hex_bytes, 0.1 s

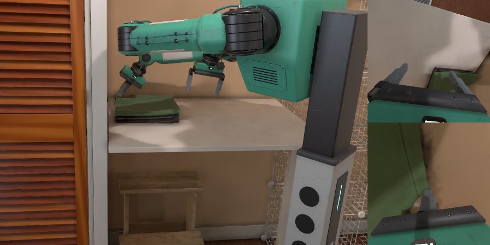R -257 534 1900, -58 82 -2, -80 -57 -18, 0. L 98 450 1697, -17 98 11, -97 -15 -18, 110. Base. Camera 620, 2 33 95, 100 -5 0

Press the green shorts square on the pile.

8007F281C800800800F75800800800800800800000800800800
